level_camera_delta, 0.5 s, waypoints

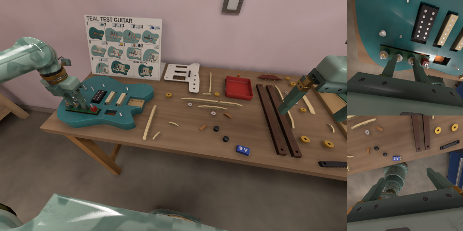R 317 241 199, 0 100 0, 98 0 -17, 110. L -397 410 388, 0 100 0, 99 0 -16, 43. Base. Head 10 52. Camera 1361, 0 79 62, 100 0 0

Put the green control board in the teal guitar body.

R500500500 L501512500500500501490 E500500
